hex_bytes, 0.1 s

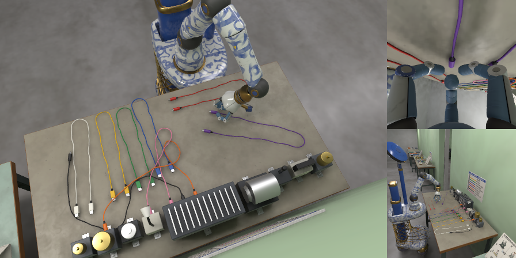R 120 1055 550, -54 84 8, -54 -27 -80, 28, tips 0 -23 132, 20 12 132, 17 -10 96. Base. Camera 1086, 2 92 40, 100 -2 0

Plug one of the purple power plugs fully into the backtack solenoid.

80C7FF846800800800CCA800800800800800800800800800800800800
